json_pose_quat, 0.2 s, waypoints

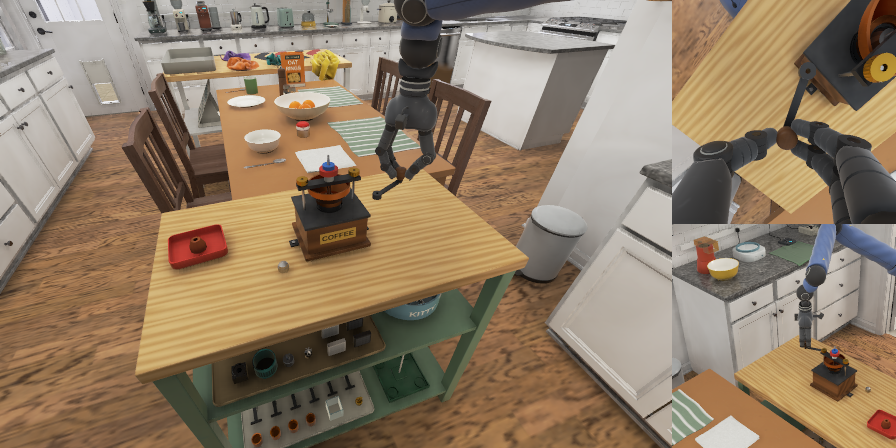R 805 -199 166, 0 0 -100, 54 84 0, 15, tips 0 -19 176, 15 18 178, -15 20 178. Base. Head -3 38. Camera 142 -9 525, 79 -3 -62, -4 -100 0
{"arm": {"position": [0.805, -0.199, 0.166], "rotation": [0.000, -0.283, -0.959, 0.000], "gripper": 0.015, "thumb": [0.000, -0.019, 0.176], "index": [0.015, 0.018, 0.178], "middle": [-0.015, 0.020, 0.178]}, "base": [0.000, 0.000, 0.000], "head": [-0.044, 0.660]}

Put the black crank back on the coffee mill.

{"arm": {"position": [0.804, -0.176, 0.211], "rotation": [0.001, -0.316, -0.949, 0.000], "gripper": 0.001, "thumb": [0.000, -0.002, 0.169], "index": [0.015, 0.005, 0.173], "middle": [-0.015, 0.005, 0.173]}, "head": [-0.041, 0.661]}
